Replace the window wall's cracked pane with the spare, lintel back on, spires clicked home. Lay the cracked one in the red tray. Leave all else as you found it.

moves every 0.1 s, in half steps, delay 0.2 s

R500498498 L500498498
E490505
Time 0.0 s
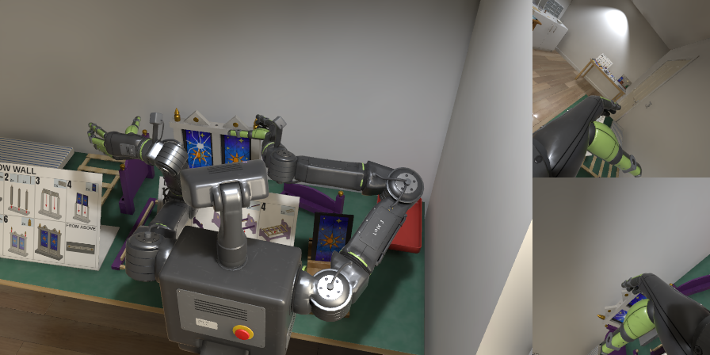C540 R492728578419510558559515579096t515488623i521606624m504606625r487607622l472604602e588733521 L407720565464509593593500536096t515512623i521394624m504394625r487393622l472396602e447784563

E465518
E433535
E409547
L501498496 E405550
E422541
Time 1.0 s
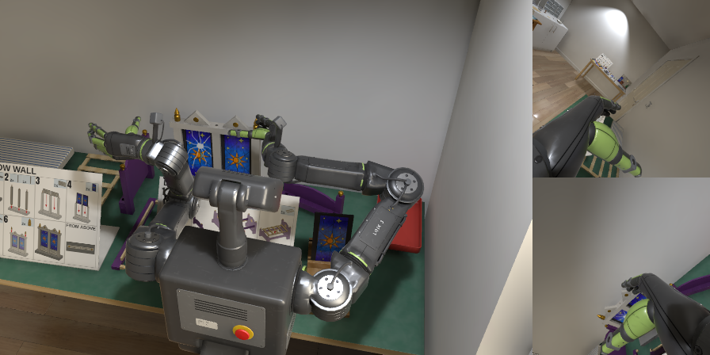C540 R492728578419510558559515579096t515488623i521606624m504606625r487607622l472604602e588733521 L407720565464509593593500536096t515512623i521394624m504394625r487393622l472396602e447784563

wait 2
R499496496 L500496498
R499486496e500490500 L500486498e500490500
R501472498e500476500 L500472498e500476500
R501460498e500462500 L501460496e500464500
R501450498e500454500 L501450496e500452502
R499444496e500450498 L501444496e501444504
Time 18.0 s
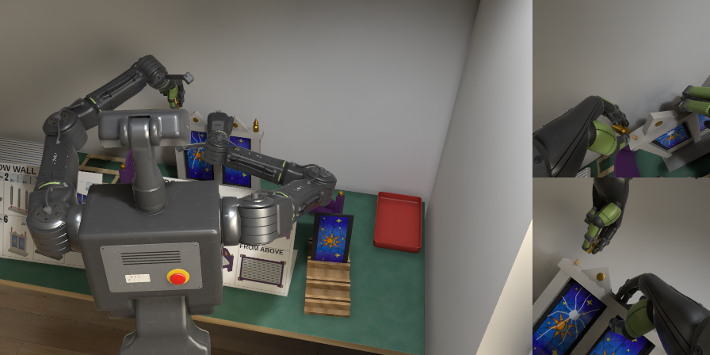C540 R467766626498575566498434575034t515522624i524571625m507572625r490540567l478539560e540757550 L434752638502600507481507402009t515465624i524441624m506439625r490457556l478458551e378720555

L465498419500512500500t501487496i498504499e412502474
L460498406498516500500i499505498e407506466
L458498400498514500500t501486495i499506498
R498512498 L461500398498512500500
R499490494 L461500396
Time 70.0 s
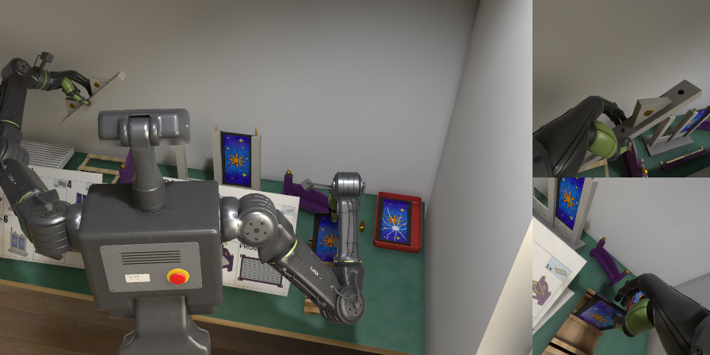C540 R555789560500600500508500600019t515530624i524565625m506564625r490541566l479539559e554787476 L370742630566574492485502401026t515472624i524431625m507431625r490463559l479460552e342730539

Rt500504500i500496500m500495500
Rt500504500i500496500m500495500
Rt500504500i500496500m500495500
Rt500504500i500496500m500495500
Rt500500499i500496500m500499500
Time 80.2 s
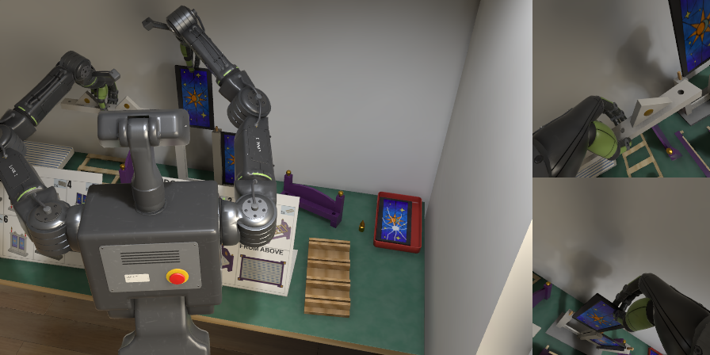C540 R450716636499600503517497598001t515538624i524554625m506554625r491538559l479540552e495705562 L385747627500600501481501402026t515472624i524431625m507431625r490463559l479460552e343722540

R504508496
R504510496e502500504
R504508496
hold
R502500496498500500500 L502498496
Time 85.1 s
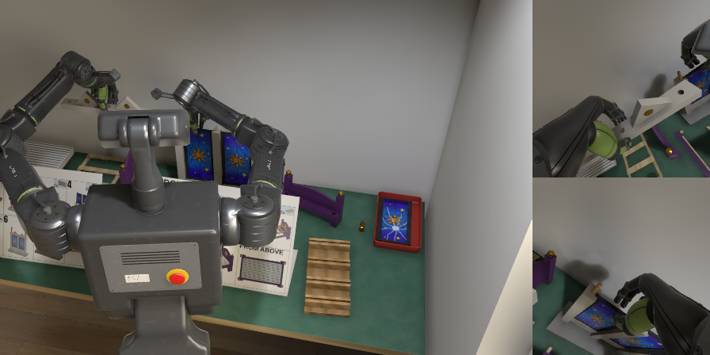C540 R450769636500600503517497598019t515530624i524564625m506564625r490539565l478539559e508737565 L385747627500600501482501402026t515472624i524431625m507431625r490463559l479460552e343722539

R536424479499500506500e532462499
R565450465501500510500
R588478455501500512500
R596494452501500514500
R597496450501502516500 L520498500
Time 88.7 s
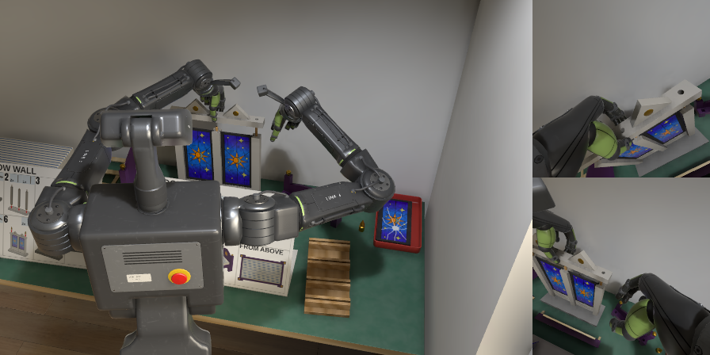C540 R512750603466594507519500598035t515522624i524572625m506572625r490540566l478539560e571736524 L465755632500600500482500402026t515472624i524431625m507431625r490463559l479460552e405717555

hold
L498498496
L496502498
L496508498502500500500
L496508498
L498508496
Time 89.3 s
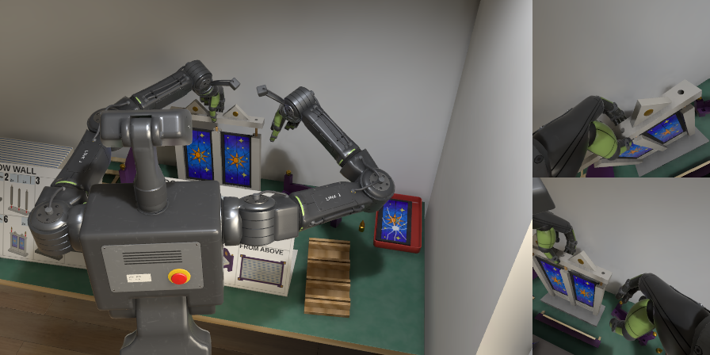C540 R512750603466594507519500598035t515522624i524572625m506572625r490540566l478539560e571737524 L465755632500600500482500402026t515472624i524431625m507431625r490463559l479460552e405717555

L498508496
L498508496
L496506498
L496508498
L496508496
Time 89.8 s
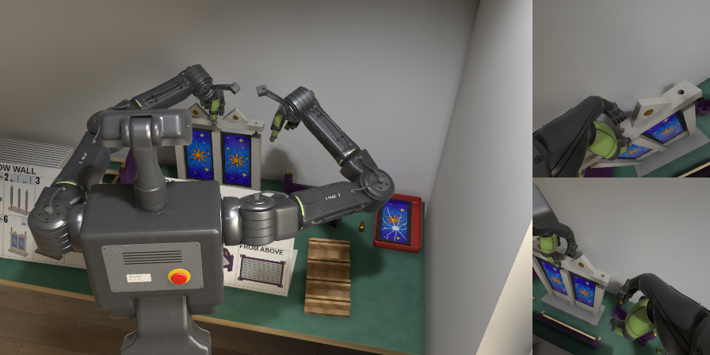C540 R512750603466594507519500598035t515522624i524572625m506572625r490540566l478539560e571737524 L465758632500600501482501402026t515472624i524431625m507431625r490463559l479460552e405719555

L498508496
L498508496
L498508496
L496506496
L496506496
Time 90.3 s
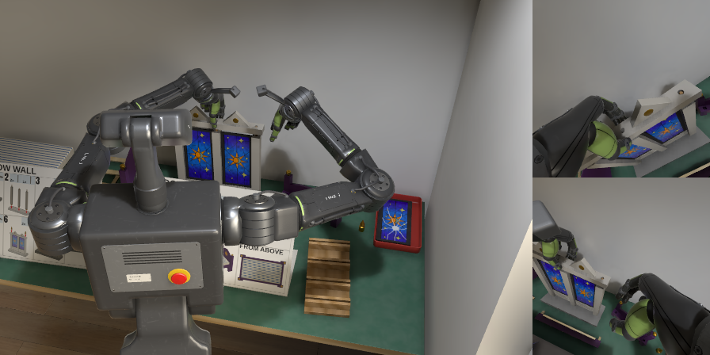C540 R512750603466594507519500598035t515522624i524572625m506572625r490540566l478539560e571737524 L465762632500600501482501402026t515472624i524431625m507431625r490463559l479460552e404721555

L496508496
L496508496
L496508498
L498508498
L498508496
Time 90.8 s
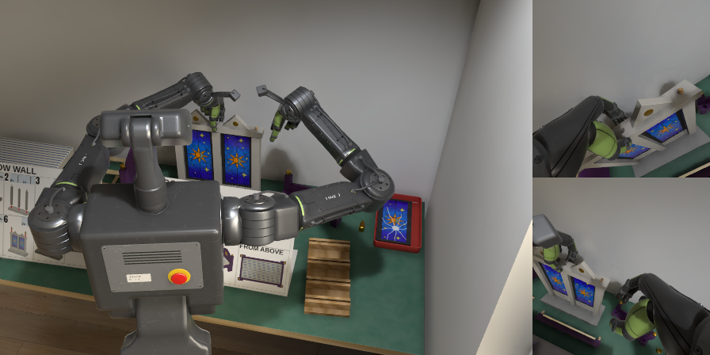C540 R512750603466594507519500598035t515522624i524572625m506572625r490540566l478539560e571737524 L465764632500600501482501402026t515472624i524431625m507431625r490463559l479460552e403722556

L498504496
L496496496
hold
hold
hold
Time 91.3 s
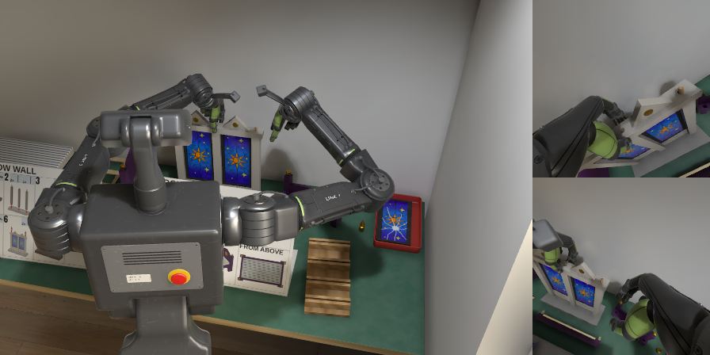C540 R512750603466594507519500598035t515522624i524572625m506572625r490540566l478539560e571737524 L465765632500600501482501402026t515472624i524431625m507431625r490463559l479460552e404723556

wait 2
L498498496t502483495i499509498m500508497
Lt500499500i500501500m500501500
Lt500502500i500498500m500498500
Lt500504500i500496500m500496500
Lt500510500i500491500m500491500r500500502l500500502
Lt500510500i500491500m500491500r500499505l500501502
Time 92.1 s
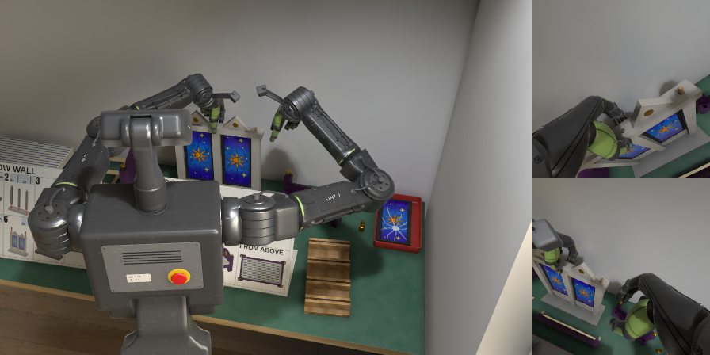C540 R512750603466594507519500598035t515522624i524572625m506572625r490540566l478539560e571737524 L465765632500600501482501402029t515475625i524430626m507430625r490463559l479460552e403723556

Lt500506500i500497500m499497500r500499504l500501505
hold
Lr500499501l500500504
Lt500499500m500501500r500499501l500500502
Lr500499501
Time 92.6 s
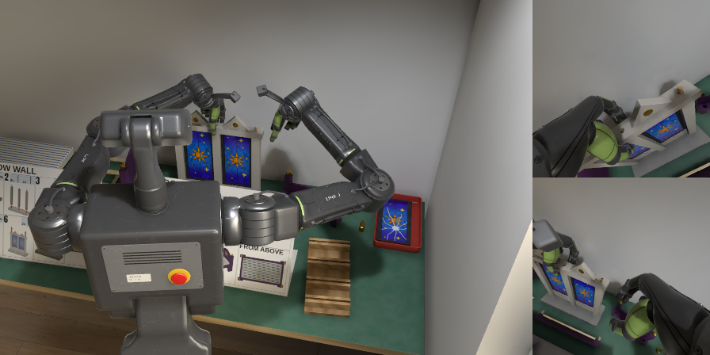C540 R512750603466594507519500598035t515522624i524572625m506572625r490540566l478539560e571737524 L465765632500600501482501402046t515484625i524423626m506423625r491462563l479461557e403723556

Lr500499501l500500501
Lr500499501
R514498497 L496482498r500499501
R541498495500496496500 L496454498r500499502
R571496494503494494500 L493426491
R591496494503494494500 L483410483
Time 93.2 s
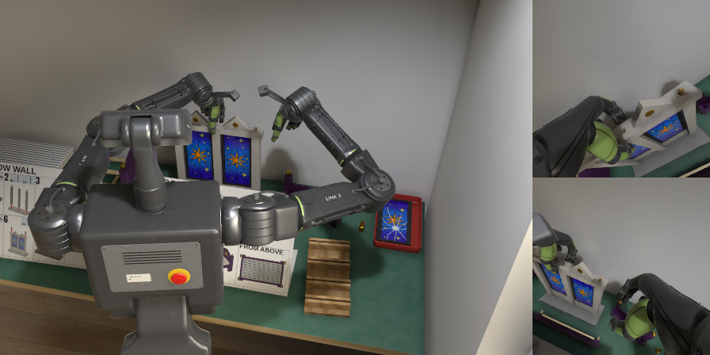C540 R514751604467594506518500598035t515522624i524572625m506572625r490540566l478539560e571736523 L465763633500600501482501402044t515483625i524424626m506424625r491460565l478461559e404723556

R599496494503494494500 L467422467500502500500e458454498
R597498496501492494500 L442456451e416468501
R593498496501492494500 L423484437500502500500e390486499
R595496496503492492500 L416498431500504498500e384498492
R603498495503494492500 L414500426500504498500
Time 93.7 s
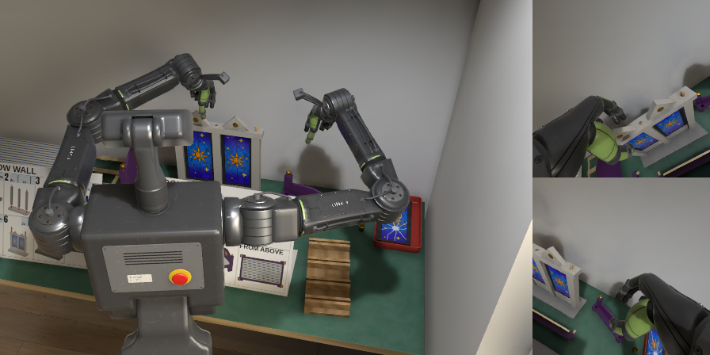C540 R539751603471596505511498599035t515522624i524572625m506572625r490540566l478539560e577733511 L457746625500600501481501402044t515483625i524424626m506424625r491459566l478461559e393713555

R607506493503492492500 L414500424500504500500
R605518493503492492500 L418504425
R599534494503490490500 L418514425500504500500
R591548496503490488500 L418528429500504500500
R575566496503490488500 L421544433498504500500e414524453
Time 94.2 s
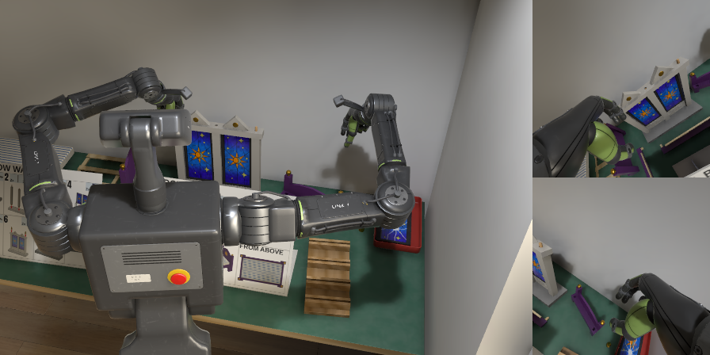C540 R567753602477597505504495600035t515522624i524572625m506572625r490540566l478539560e579730503 L435747606501600503478503402044t515483625i524424626m506424625r491459566l478461559e362713549

R558582497503490488500 L431562440498504500500
R543594496501490490500 L446582451500506500500
R528600496503490490500 L459594464
R512606497503492490500 L474602476500504500500
R502608496503492490500e500512504 L485606485500504500500e483552485
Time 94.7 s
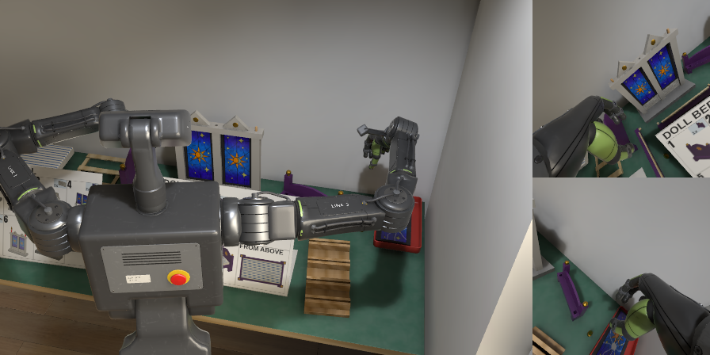C540 R585775602486599505494494600035t515522624i524572625m506572625r490540566l478539560e579731502 L417763591501600504474505404044t515483625i524424626m506424625r491459566l478461559e340722537

R498606498503492492500e495524516 L493608491500504498500e491552489
R498602498503492492500 L496608496502504498500e501556494
R496608496501492492500 L498610498e504558496
R496602498501494492500 L498608498502502500500e508556497
R494598497501494492500 L498608496502504500500e510558495
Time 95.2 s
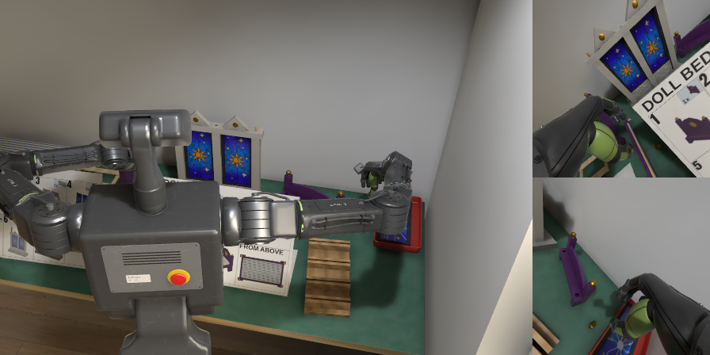C540 R586804602493600506485493599035t515522624i524572625m506572625r490540566l478539560e578737505 L415792588502600505471505405044t515483625i524424626m506424625r491459566l478461559e335736533

R496584496503494494500 L498606496502504498500e511556493
R496564496502494496500 L498600496
R498542498502496496500 L498586498502502498500
R498518498 L498566498
R498502498500500498500 L498544498502502500500
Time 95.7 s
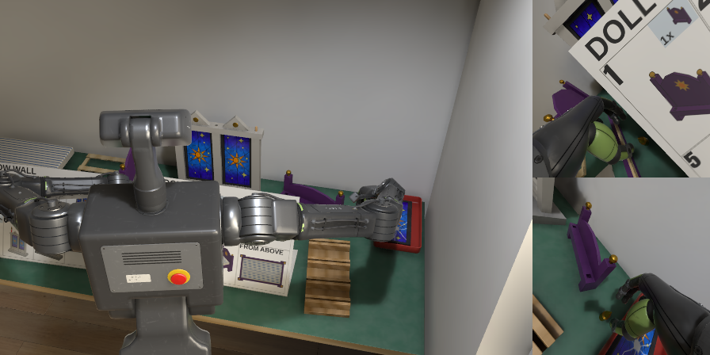C540 R586827602497600507479493598035t515522624i524572625m506572625r490540566l478539560e574749510 L415821588502600505468506405044t515483625i524424626m506424625r491459566l478461559e338751531

L498520498
hold
hold
hold
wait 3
L500498500
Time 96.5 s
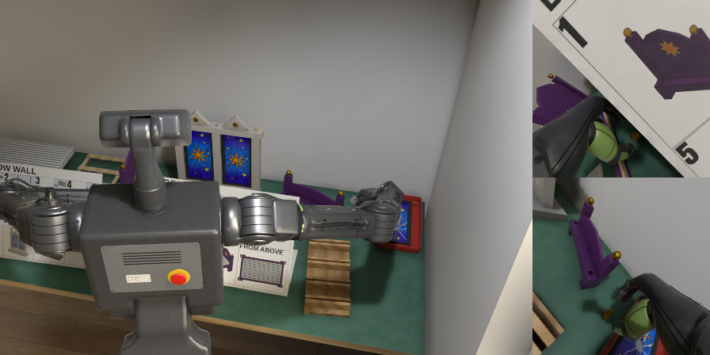C540 R586829602498600507479493598035t515522624i524572625m506572625r490540566l478539560e574750511 L415829588502600506467507406044t515483625i524424626m506424625r491459566l478461559e340758530

hold
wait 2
R496512498t500502500i500499500m500499500 L500512498t500495500i500506500m500505500
R496528498t501506499i500497499m500497499r500501499l501500499 L500528496
R494536497t500503500i500497500m500496500r500501500l501500500 L500536496t500495500i500506500m500505500
R496534496t500504500m500498500 L498534498t500495500i500504500m500504500e510516501
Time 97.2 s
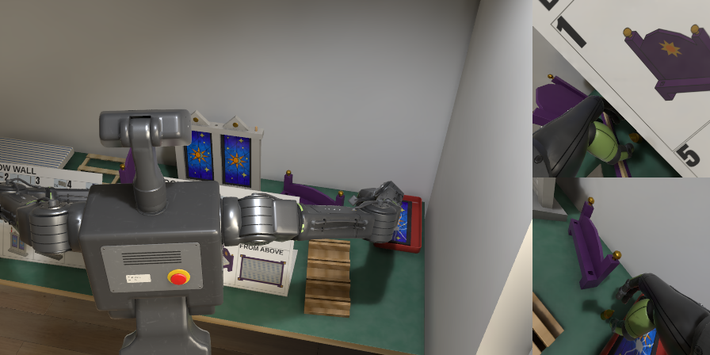C540 R586830602499600507479493597035t515522624i524572625m506572625r490540566l478539560e573751511 L415830589502600506467507406042t515482625i524425626m506424625r491459566l478461559e340758530

R496528496t500499500m500499500r500500501 L498530498t501492498i499504499m500503499r499500499e510512503
R498520498t500503500i500499500m500498500r501500500 L498522498t500497500i500501500m500502500r499500500
R498510498t500499500m500499500r500500501 L498512498t501491498i499505499m500504499r500500499l501500499
R498502498 L498502498t500503500i500499500m500499500r500501500l501500500
Rm500501500 Lt500502500i500499500m500500501
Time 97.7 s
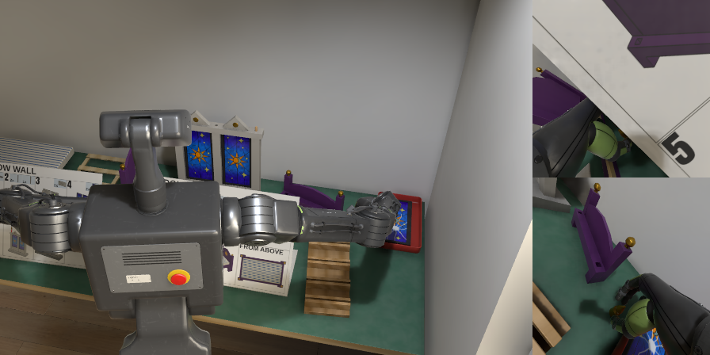C540 R585839602498600507479493598027t515526624i524569625m506568625r490540566l479539560e570757513 L415839588502600506467507406026t515473624i523432625m506431625r490460566l478461559e343762530

Lt499505501m500499501r500500501
hold
Rr500500499
hold
R498494500
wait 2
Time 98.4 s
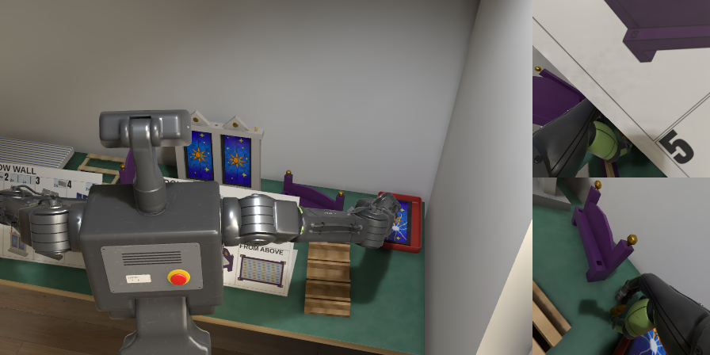C540 R585839602498600507479493598028t515526624i524568625m506569625r490540566l479539560e570758513 L415839588502600506467507406028t515475624i523432625m506432625r490460566l479461559e343763529

hold
Rt500504500i500495500m500495500 Lt500495500i500504500m500505500
hold
Rt500504500i500495500m500495500 Lt500495500i500504500m500505500
Rt500504500i500495500m500495500 Lt500496500i500505500m500505500
Ri500495500m500495500 Lt500496500m500505500
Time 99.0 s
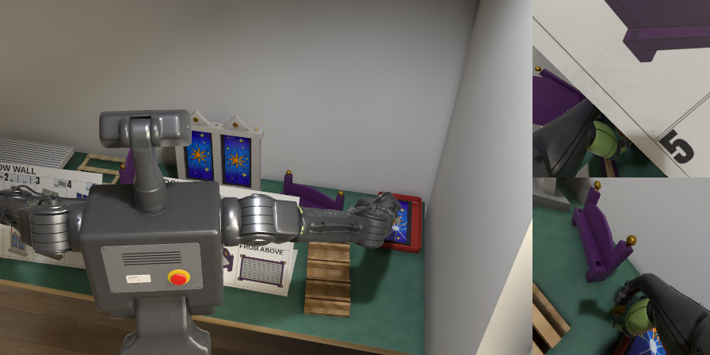C540 R585839602498600507479493598020t515529624i524564625m506564625r490540566l479539560e570758514 L415839588502600506467507406020t515471624i523435625m506436625r490460566l479461559e343763529

Rt500503500i500495500m500495500 Lt500496500i500505500m500505500
Rt500504500i500495500m500495500 Lt500496500i500505500m500505500
Rt500499500i500498500m500499500 Lt500498500i500505500
R498498498t500505498i499498499m500497498l500500499 Lt500495498i500501499m500503498r500500499
Rt500506498r500500497l500500498 Lt501490497i499502499m500505497r500500497l500500498
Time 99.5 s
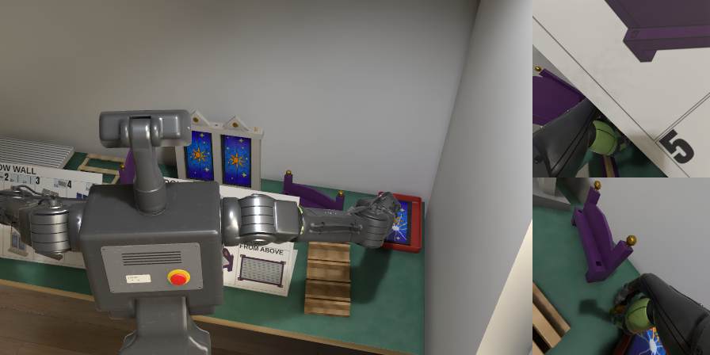C540 R585839602498600507479493598011t515532624i524557625m507559626r490540566l479539560e570758514 L415839588502600506467507406010t515467625i524442625m506442626r490460567l479461559e343763529

Rt500508498i499498499m500496498l500500497 Lt501486495i499503498m500506496
Rr500500497 Lt501488496r500500497l500500497
Rt500506499r500501498l500500498 Lt500491498r500500497
Rr500501498l500501498 Lm499508497r500500497l501499498
Rr500501498 Lr500500497l501499498
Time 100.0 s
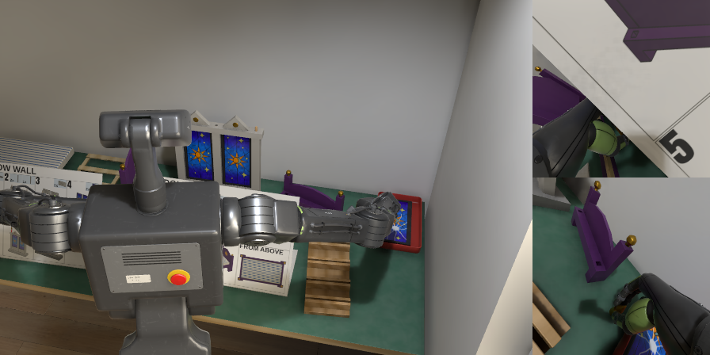C540 R586839602498600507479493598009t516534624i523556625m507559625r490540563l479539557e570758514 L415839588502600506467507406007t516464623i523443625m507441626r490460563l479460557e343763530

Rr500501498 Lr500500497l501499498
hold
R498482498 L500482498t499491497r500499497l500500498
R498454498500502500500 L498454498
R500422498500506500500t500506498i500497499m499495498r500500499l500500499 L498424500l500500498
